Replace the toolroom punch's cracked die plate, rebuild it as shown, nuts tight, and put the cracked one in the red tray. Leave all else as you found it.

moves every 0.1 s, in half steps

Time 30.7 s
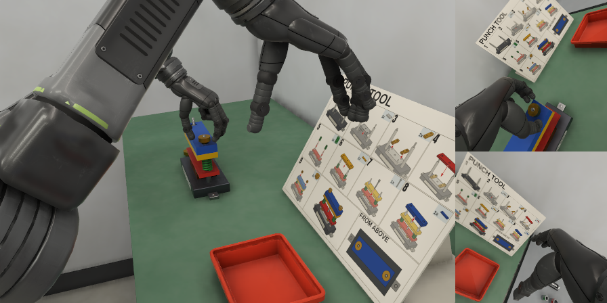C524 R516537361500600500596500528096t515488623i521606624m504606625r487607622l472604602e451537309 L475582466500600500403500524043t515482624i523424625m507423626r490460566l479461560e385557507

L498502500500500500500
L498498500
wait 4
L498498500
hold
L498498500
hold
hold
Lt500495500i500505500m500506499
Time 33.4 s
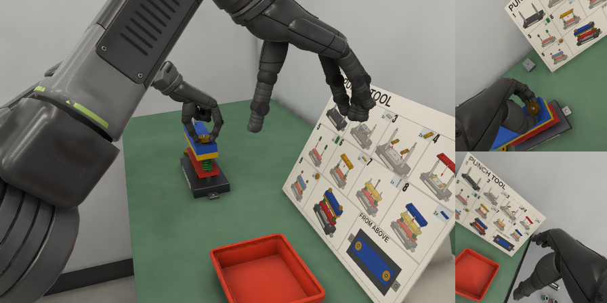C524 R517537361500600500596500528096t515488623i521606624m504606625r487607622l472604602e451537309 L475583467500600500405500467017t509469623i524437625m507437625r491459558l479460553e387552504

L498496498500450500500t511472489l500499498
L498496498500440500500t513472489r499499499
L498496498500432500500
L498496496500426500500t516473489i497514495m500511495r499499499l500499499e550474453
L500496494500440500500t517473489i497516494m500508496r500499499
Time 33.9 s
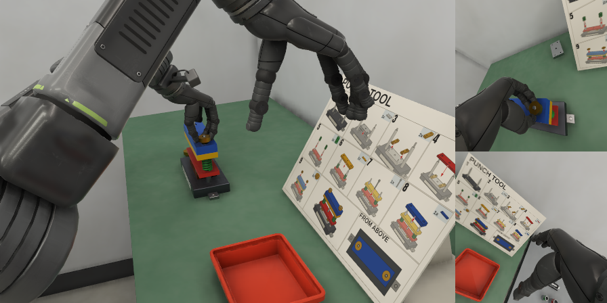C524 R516537361500600500596500528096t515488623i521606624m504606625r487607622l472604602e451537309 L474584468500600500433500425012t508466622i524436625m506443623r490458557l478459551e395547497

L503494490502470500500
Lt517476490i497516494m499505498
L506494492500500500500t510474490i497516495m499509497
hold
Lt510475490
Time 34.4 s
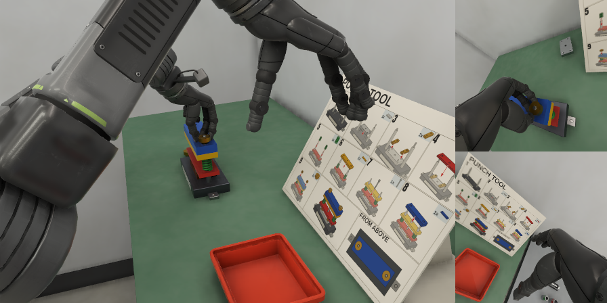C524 R516537361500600500596500528096t515488623i521606624m504606625r487607622l472604602e451537309 L474584468500600501445501417005t505462621i525437625m505448622r490457556l478458551e398546494

L505496490t511486495i497509497m500500499r500500502l500501501
Lt510504501i499498499m501487502r500501503l501502505
Lt510517503i500490500m501479503r500502508l501503506
Lt511519503i500489500m501479503r500501505l501502506
Lt512517503i500490501m501487502l500501504
Lt504507501i499496501m500496501r500500502
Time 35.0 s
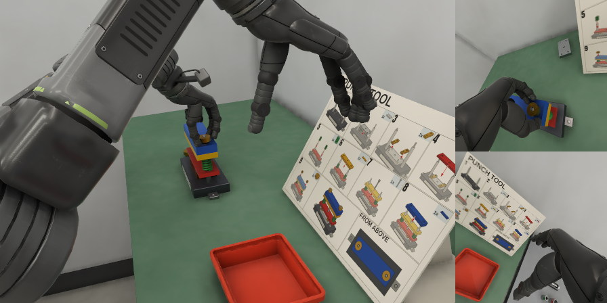C524 R517537360500600500596500528096t515488623i521606624m504606625r487607622l472604602e451537309 L476583466500600501444501417040t516481624i524426625m506425625r490459563l479461558e399546494

Lt500501500i499500500r500500502l500500502
L494498500500506500500t498498500i500501500m500501500r500500502
L496498500498542500500r500500502
L498498500498582500500e450522547
L498498502500604500500t500499500r500501501
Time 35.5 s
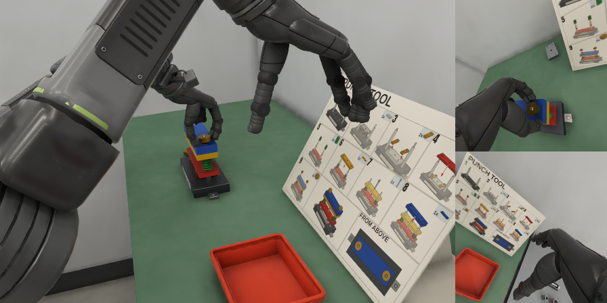C524 R517537360500600500596500528096t515488623i521606624m504606625r487607622l472604602e451537309 L475583466499600500423500436041t515482625i524425626m506425626r490459566l478461560e394548499

L498496500500610498500
L498498500500612498500
L498498502498602498500e473536525
L498498500498566498500
L500496498
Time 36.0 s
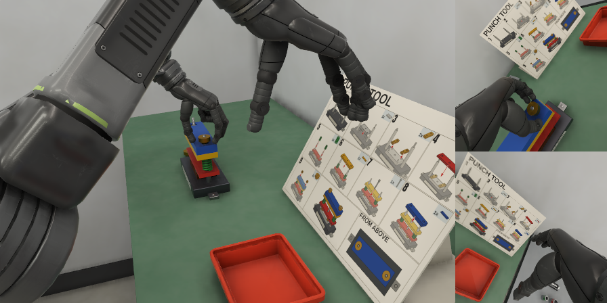C524 R516537361500600500596500528096t515488623i521606624m504606625r487607622l472604602e451537309 L475583467500600500401500517041t515481625i524425626m506425626r490460566l478461560e385557507

hold
L498496498500500500500
hold
L498498500
Lt500493500i500506500m500506500
Lt500488500i500512500m500512500
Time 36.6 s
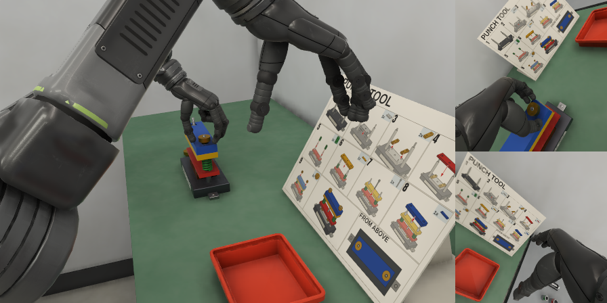C524 R516537361500600500596500528096t515488623i521606624m504606625r487607622l472604602e451537309 L475583467500600500402500519038t515480625i524427626m506426626r490460566l478461560e385557507

Lt500487500i500513500m500513500
Lt500494499i499503499m500503499
Lt501483494i499507497m500507496r500499498l501499498
Lt503469487i498513495m499513493r500500497l501500497
Lt504463483i498518494m499517492r500500497l501500497
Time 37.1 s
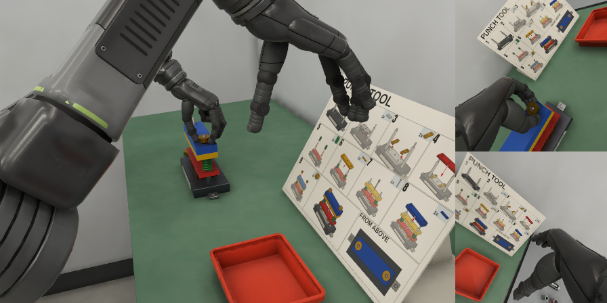C524 R516537361500600500596500528096t515488623i521606624m504606625r487607622l472604602e451537309 L475583467500600500402500519021t515471624i524435625m506435625r490460565l479461559e385557507

Lr500500497l500500497
L500496498500488500500t504464483i496518493m500518492r500500497
L500496498500466500500r500500497l501500498
L500496498500450500500r500500497l501499498
L500496500502448500500l500499498
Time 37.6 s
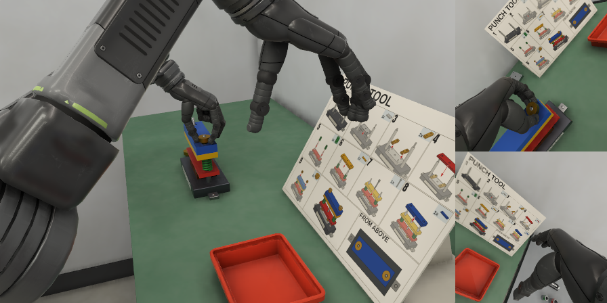C524 R516537361500600500596500528096t515488623i521606624m504606625r487607622l472604602e451537309 L475583466500600500400500499018t512469624i524436625m507435625r490460560l479460554e385555506

L500496502502450500500t509464483r500499497l500500498
L498496502500452498500l500500498e515480485
L498496502500454498500t513464483l500499498
L498496500500456500500
L498496500500450502500t515464483r499499499
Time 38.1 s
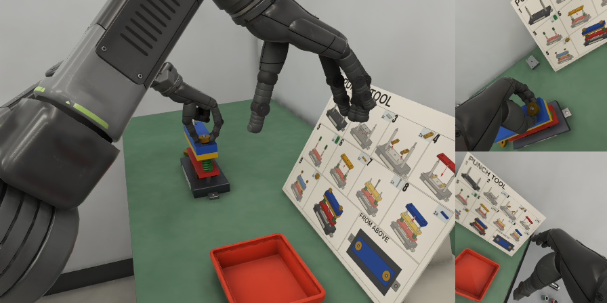C524 R517537361500600500596500528096t515488623i521606624m504606625r487607622l472604602e451537309 L475584467501600500409500459017t507468623i523437624m508436625r490459557l479459551e389551503

L498496500502440502500e536474466
L498496500502432500500t519464483i498517494r499499499l500499499
L498496500500424500500
L498496500500438500500
L500496498502468500500t517463482i496518493r500499500
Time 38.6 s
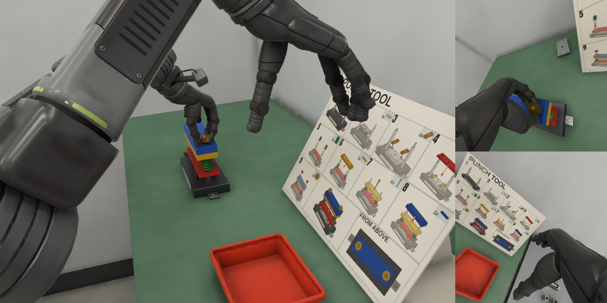C524 R516537361500600500596500528096t515488623i521606624m504606625r487607622l472604602e451537309 L475583467500600500445500416017t513470624i525436625m507438624r490458556l478458551e398546494

Lt513463482m498514493
Lt510464483m498512494
hold
Lt504472489i499515495m500506497
Lt501490497i500505498m501502499
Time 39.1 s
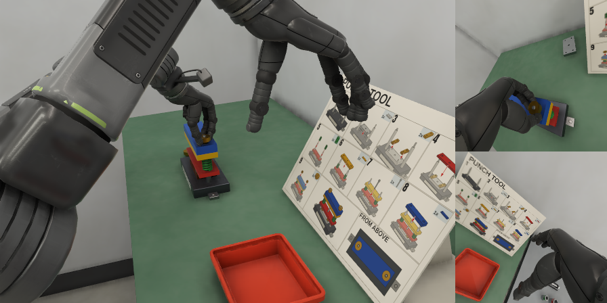C524 R516537361500600500596500528096t515488623i521606624m504606625r487607622l472604602e451537309 L474583467500600501449501414017t519470624i522435625m505441623r490457556l478458551e399546493

Lt500501500i500499500m501499500
Lt500501500i500499500m500498500
Lt501501500i500498500m500498500
Lt501500499i500497500m500498500
Lt501505499i500494500m500494500r500501501l500501501
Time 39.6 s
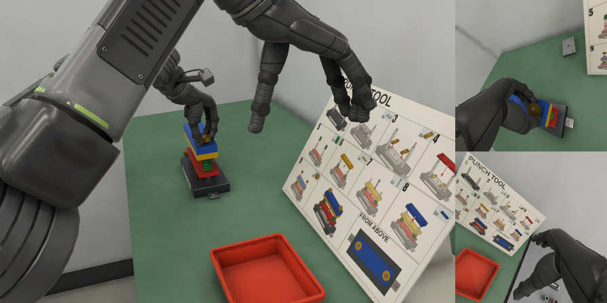C524 R517537361500600500596500528096t515488623i521606624m504606625r487607622l472604602e451537309 L475583467500600501449501414024t518474625i523433625m506437624r490457556l478458551e400546493

Lt499508499i500492500m501489501r500502504l501503503
L498498498498500500500t498507500i501495500m501488501r500501504l500501504
Lt497502500i501499500m501494501r500501507l501502504
L498498500l501501505
L505498510r500501505l501501504e500496498
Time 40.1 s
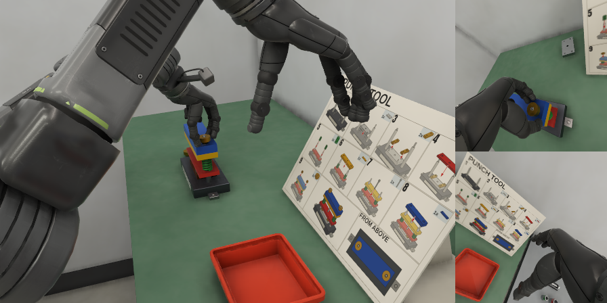C524 R517537360500600500596500528096t515488623i521606624m504606625r487607622l472604602e451537309 L475583467500600500449500414040t516481624i523426625m507426625r490459562l478461555e400546493

L511498519r500500502
L521496515r500500502l500500502
L528496507r500500501
L531498510t501494500
L527498523t502491500
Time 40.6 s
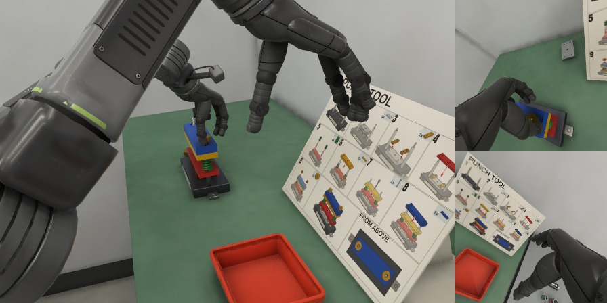C524 R516537360500600500596500528096t515488623i521606624m504606625r487607622l472604602e451537309 L480583469500600500449500414045t514487624i524427625m507426625r490460566l479461559e402546491

L514498533t501489500
L498498538t499489499
L480498535t497491499
L469498526t495495499
L462498508t494500500
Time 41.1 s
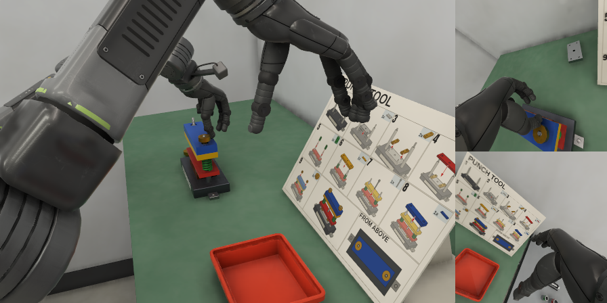C524 R517537361500600500596500528096t515488623i521606624m504606625r487607622l472604602e451537309 L482583476500600500449500414032t519473624i524427625m507426625r490460566l479461560e399547494

L464498492t497504500e479492513
L473498477t500506500e492492502
L484498469t501507501
L500498464t502508501
L514498465t503508501
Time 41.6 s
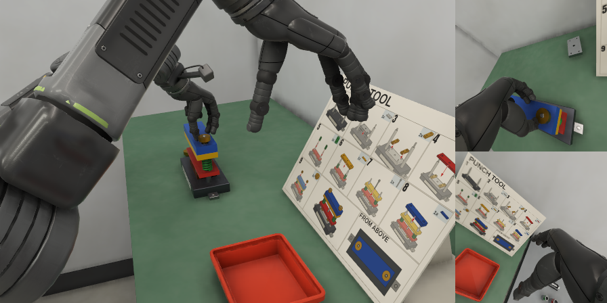C524 R516537361500600500596500528096t515488623i521606624m504606625r487607622l472604602e451537309 L475583473500600500449500414035t510477624i524427625m507426625r490460566l479461560e397546495

L527498473t506507501
L533498486t509502501
L534498506t509497501
L527498523t506494500
L512498531t502494500
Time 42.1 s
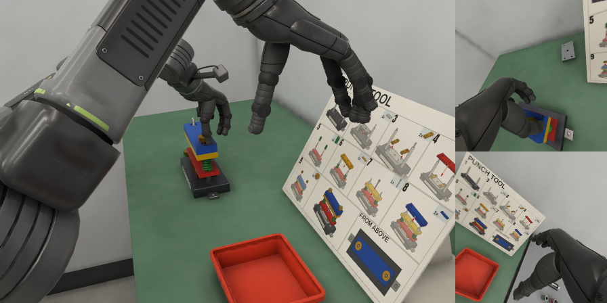C524 R517537360500600500596500528096t515488623i521606624m504606625r487607622l472604602e451537309 L483583471500600500449500414043t519484625i524427625m507426625r490460566l479461560e402546491

L496496534t500494499
L482496531t498495499
L471496522t494495499e475500521
L464498508t492499500e477494517
L462500492t491503501
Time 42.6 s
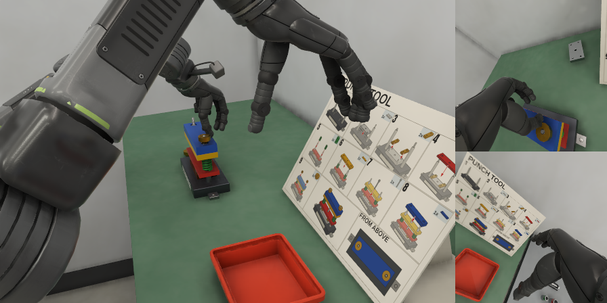C524 R517537361500600500596500528096t515488623i521606624m504606625r487607622l472604602e451537309 L479582477500600500449500414031t520473623i524427625m507426625r490460566l479461560e398546495

L469500478t492506501
L480500465t495509501
L500498462t498509501
L514498465t501507501
L525498477
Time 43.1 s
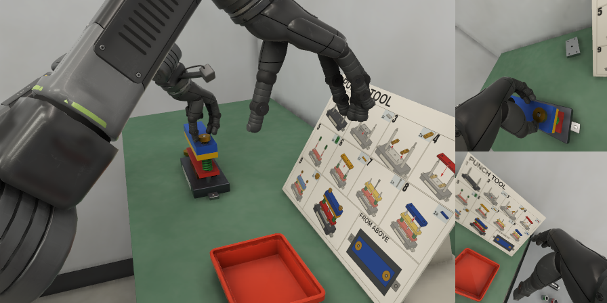C524 R516537361500600500596500528096t515488623i521606624m504606625r487607622l472604602e451537309 L476583471500600500449500414040t507482624i524427625m507426625r490460566l479461560e398545494

L531498488t507502501
L532498504t509497500
L527498521t509493500
L514498533t506489499
L500498538t503488499
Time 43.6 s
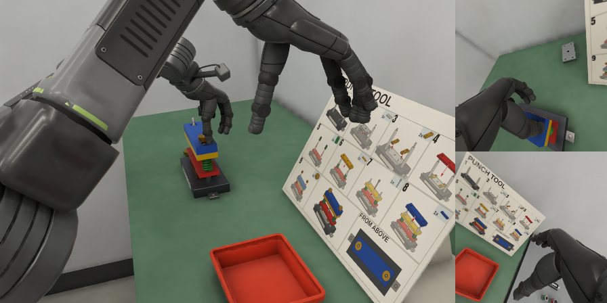C524 R517537360500600500596500528096t515488623i521606624m504606625r487607622l472604602e451537309 L483583471500600500449500414046t518488625i524427625m507426625r490460566l479461560e402546491

L482498535t499489499
L469496526t496492499
L462498508t493497500e475498519
L462498492t492501500e479492513
L471500478t493505501
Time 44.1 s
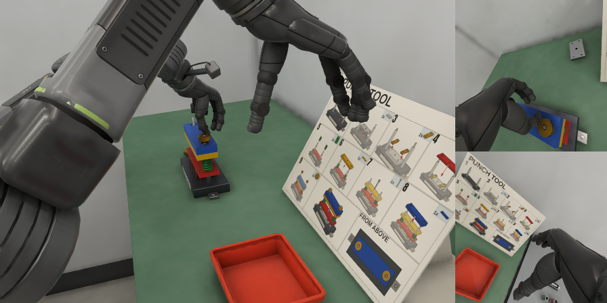C524 R517537361500600500596500528096t515488623i521606624m504606625r487607622l472604602e451537309 L477583477500600500449500414028t517470623i524427625m507426625r490460566l479461560e397546496

L482498467t495509501
L498498462t497511502
L512498463t500512502
L525498473t504510502
L533498486t508505501
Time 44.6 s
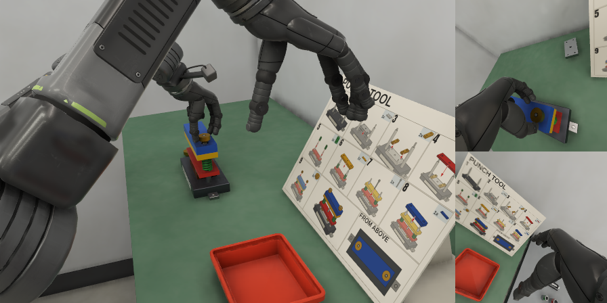C524 R516537361500600500596500528096t515488623i521606624m504606625r487607622l472604602e451537309 L476582470500600500449500414040t506482624i524427625m507426625r490460566l479461560e400545493

L534498504t510499501
L527498519t510494500
L514498531t507490499
L498498538t503489499
L482498533t499493499
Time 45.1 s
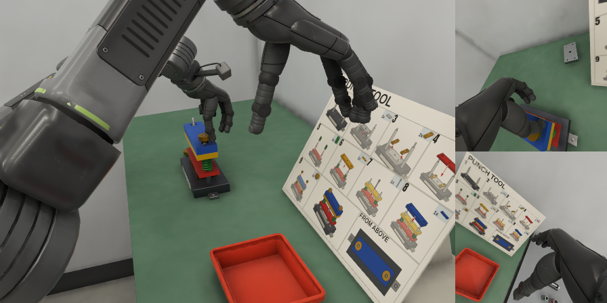C524 R517537360500600500596500528096t515488623i521606624m504606625r487607622l472604602e451537309 L483582474500600500449500414041t522483624i524427625m507426625r490460566l479461560e402546492

L469498524t495494499
L462498508t492498500
L462498492t491502501
L471500476t492507501e490490503
L482500465t494509501e500488494
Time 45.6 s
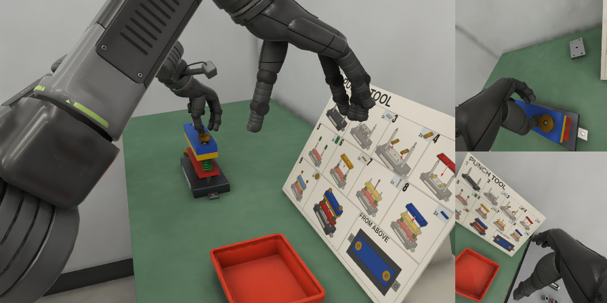C524 R516537361500600500596500528096t515488623i521606624m504606625r487607622l472604602e451537309 L476582476500600500449500414030t514472623i524427625m507426625r490460566l479461560e396546496

L498500460t498510501e513492485
L510498463t501510501e521496481
L513498475t504507501e519498483
Lt506502501e512502491
Lt507499501
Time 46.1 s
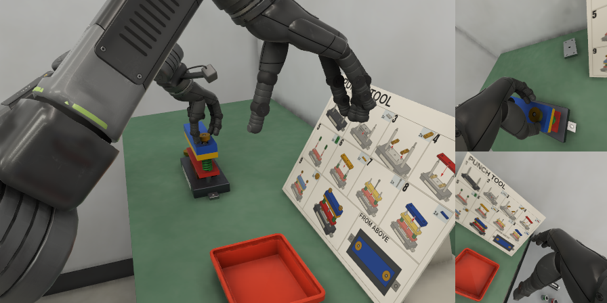C524 R517537360500600500596500528096t515488623i521606624m504606625r487607622l472604602e451537309 L477582469500600500449500414044t511485624i524427625m507426625r490460566l479461560e399545493

Lt505497500
Lt504496500
Lt503495500
L500498500t502494500
L512498499t502493500
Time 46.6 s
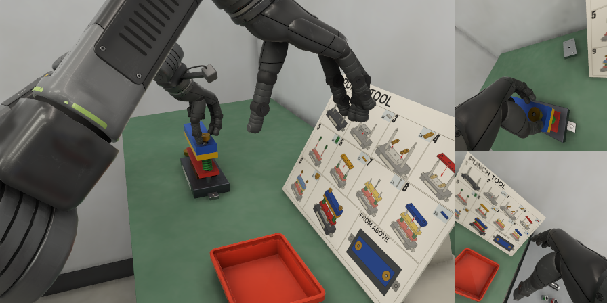C524 R516537360500600500596500528096t515488623i521606624m504606625r487607622l472604602e451537309 L477582469500600500449500414042t516484625i524427625m507426625r490460566l479461560e399545493

L526496499
L530496508t502491499
L527498523t501490499
L514500535t500490498
L498498538t498492499
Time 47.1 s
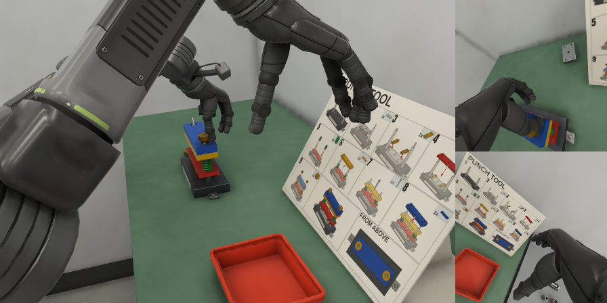C524 R517537360500600500596500528096t515488623i521606624m504606625r487607622l472604602e451537309 L483582472500600500449500414035t519477624i524427625m507426625r490460566l479461560e402546491

L480496531t497497499
L469496520t496500500
L466498506t498504500
L468500492t498507501
L473498477t499508501
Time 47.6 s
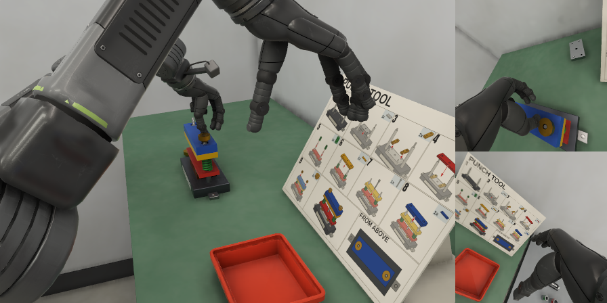C524 R516537361500600500596500528096t515488623i521606624m504606625r487607622l472604602e451537309 L477582477500600500449500414030t516472623i524427625m507426625r490460566l479461560e397546496

L482498467t499510501e502490494
L498498460t500511501
L514498463t502510501
L527498473t505506501
L533498488t506502501
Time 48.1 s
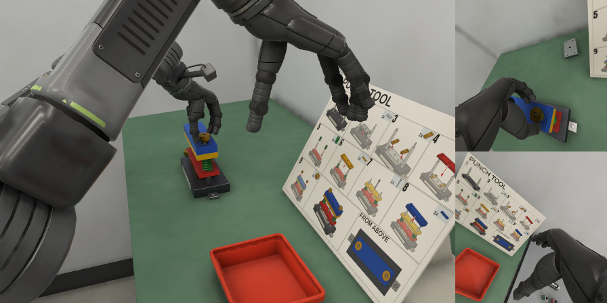C524 R516537361500600500596500528096t515488623i521606624m504606625r487607622l472604602e451537309 L476582470500600500449500414043t510485624i524427625m507426625r490460566l479461560e400545493

L532498506t505498501
L525498523t503495500
L512498531t501494500
L498496536t499493499
L482498531t498495499
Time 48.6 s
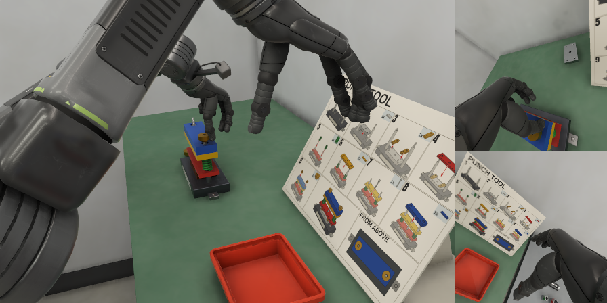C524 R517537360500600500596500528096t515488623i521606624m504606625r487607622l472604602e451537309 L483582474500600500449500414042t521484625i524427625m507426625r490460566l479461560e402546491

L469498524t494494499
L462498510t491497500
L462498494t490502501e481496513
L469500476t491507501e490490503
L480500465t495508501e504494494
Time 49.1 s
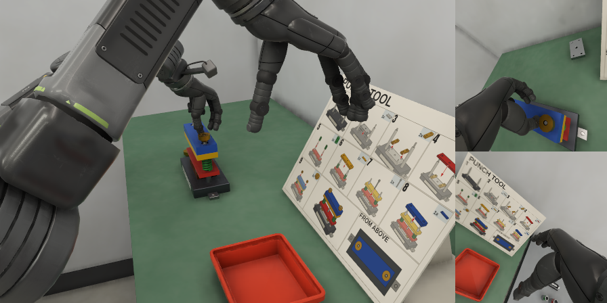C524 R516537361500600500596500528096t515488623i521606624m504606625r487607622l472604602e451537309 L476582475500600500449500414033t512475624i524427625m507426625r490460566l479461560e396545496

L498496464t498506500
L510500465t501505500
L504500470t504502500
L493500474500504500500t505499500
L489498485500526500500t504498500
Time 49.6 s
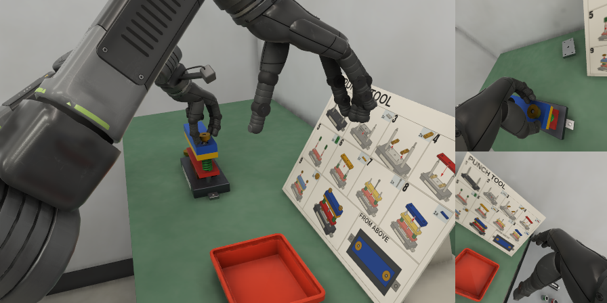C524 R517537360500600500596500528096t515488623i521606624m504606625r487607622l472604602e451537309 L476582468500600500449500414041t512482624i524427625m507426625r490460566l479461560e399545493

L492496494500548500500t502498500
L496498500500560500500e464512534
L498498502500558500500
L498496500500538498500t501499500
L498498500
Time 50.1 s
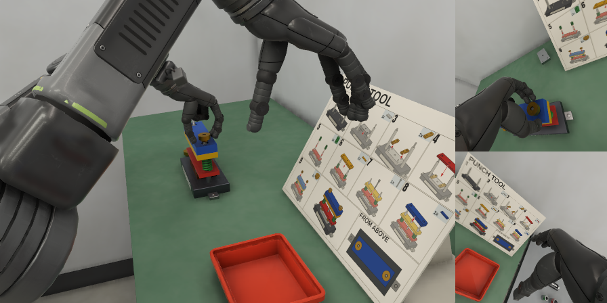C524 R516537361500600500596500528096t515488623i521606624m504606625r487607622l472604602e451537309 L475582467500600501417500444039t514481624i524427625m507426625r490460566l479461560e392548500

hold
L498498498500500500500
hold
L498498500500492500500t500495500i500504500m500505500
L498498500500480500500t500489500i500510500m500511500
